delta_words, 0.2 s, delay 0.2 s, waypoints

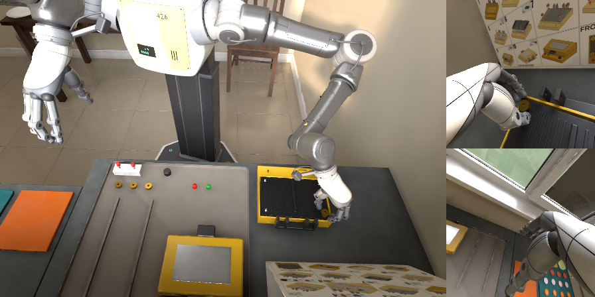R -319 393 412, 0 100 0, -30 0 -95, 104, tips 9 -10 133, 25 112 135, 7 113 135, -11 113 131. L 318 766 379, 0 100 0, -70 0 72, 29, tips 15 -28 134, 25 -73 135, 7 -73 135, -11 -44 71. Base. Camera 836, 0 77 64, 100 0 0

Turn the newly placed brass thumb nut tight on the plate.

R right 0 tipaway 0 L left 1 down 5 near 1 ccw 17 close 1t500499500i502499500m500501500r500500500 B500500500
